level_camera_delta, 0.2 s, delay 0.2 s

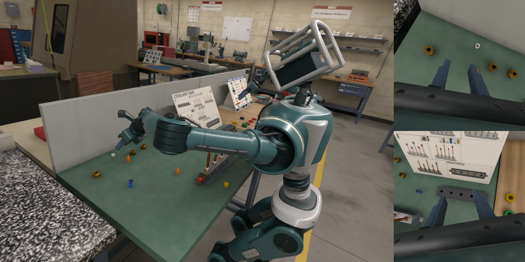R 306 322 1279, -60 79 15, 22 -1 98, 50. L -275 457 787, -59 77 25, 39 0 92, 36. Base. Camera 586, 4 42 91, 99 -10 0

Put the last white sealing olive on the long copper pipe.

R500500500 L456540566500500500500 B500500500
